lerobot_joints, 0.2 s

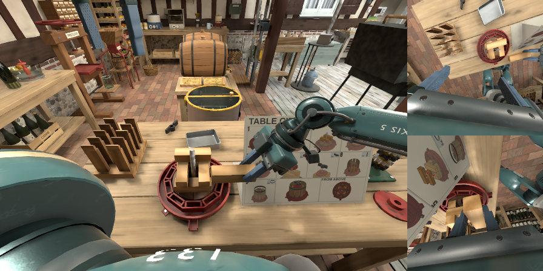R joints 98 18 -101 94 -58 61 -54, 392 66 183, -27 44 -86, -87 -50 1, 34. L joints 4 136 18 96 140 -102 18, 334 363 466, 0 0 -100, 0 -100 0, 110. Torso joints 394. Base. Head 29 40. Camera 104 41 531, 67 37 -64, 48 -88 0
{"right_j1.pos": 97.6, "right_j2.pos": 18.2, "right_j3.pos": -100.7, "right_j4.pos": 93.8, "right_j5.pos": -57.9, "right_j6.pos": 61.3, "right_j7.pos": -53.8, "right_grip.pos": 31, "left_j1.pos": 4.1, "left_j2.pos": 136.4, "left_j3.pos": 18.1, "left_j4.pos": 96.0, "left_j5.pos": 139.8, "left_j6.pos": -101.8, "left_j7.pos": 17.6, "left_grip.pos": 100, "t1.pos": 393.7, "forward.pos": 0.0, "left.pos": 0.0, "turn_left.pos": 0.0, "pan.pos": 28.5, "tilt.pos": 40.1}

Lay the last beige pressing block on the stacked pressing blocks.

{"right_j1.pos": 97.4, "right_j2.pos": 10.2, "right_j3.pos": -99.8, "right_j4.pos": 90.6, "right_j5.pos": -58.5, "right_j6.pos": 59.4, "right_j7.pos": -49.6, "right_grip.pos": 1, "left_j1.pos": 4.2, "left_j2.pos": 136.3, "left_j3.pos": 18.1, "left_j4.pos": 96.0, "left_j5.pos": 139.8, "left_j6.pos": -101.8, "left_j7.pos": 17.5, "left_grip.pos": 100, "t1.pos": 393.8, "forward.pos": 0.0, "left.pos": 0.0, "turn_left.pos": 0.0, "pan.pos": 28.5, "tilt.pos": 40.1}
